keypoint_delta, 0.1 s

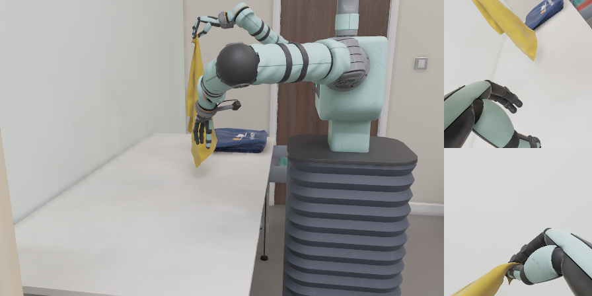R -106 -15 1675, -60 79 14, -77 -62 17, 0, tips 11 35 104, 18 39 104, 3 38 105. L -56 305 1234, 1 100 0, 42 0 -91, 49, tips 12 -9 105, 18 -70 105, 3 -70 105. Base. Camera 1359, 0 25 97, 100 0 0

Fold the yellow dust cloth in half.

R503500504499500500499500500t508539473i496475483m502486490 L502499503502499496498500505t500500500i500499500m500499500
